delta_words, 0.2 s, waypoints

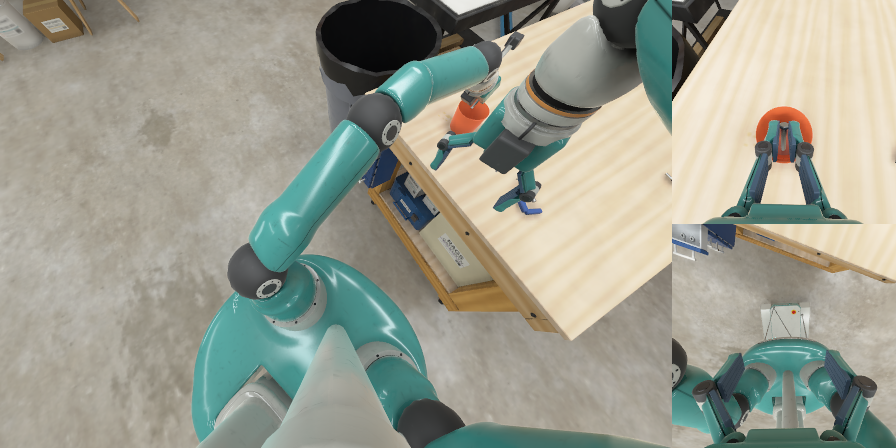R 201 299 182, 0 100 0, 75 0 -66, 96. L 420 470 580, 54 70 47, 65 1 -76, 11. Camera 1479, 0 93 36, 100 0 0

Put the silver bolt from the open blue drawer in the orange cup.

R left 1 near 1 L near 1 tipaway 0 close 11
